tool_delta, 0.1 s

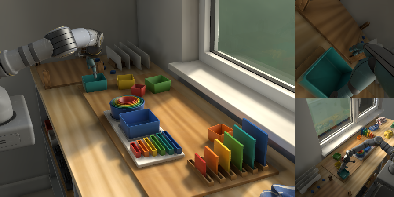R -266 570 1630, 4 100 4, -30 -2 95, 81, tips 13 -26 94, 18 105 94, 3 106 95. Base. Camera 651, -2 39 92, 100 4 0

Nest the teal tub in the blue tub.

R500499515t500503502i500497501m500498501 B500500500
